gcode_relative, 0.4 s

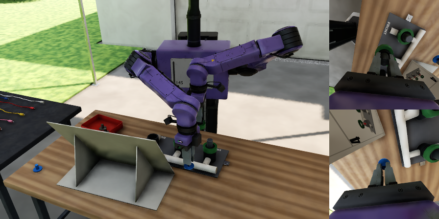R 582 47 118, 1 2 -100, -94 35 0, 12. L 357 57 161, 0 0 -100, 100 -4 0, 23. Base. Camera 1413 179 799, -85 -21 -49, -21 98 -6

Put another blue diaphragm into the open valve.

T1 G91 G1 X-79.1 Y-63.8 Z1.4 A3.5 B-4.2 C45.0 S0.0
T2 G91 G1 X0.0 Y0.0 Z0.0 A0.0 B0.0 C0.0 S10.7
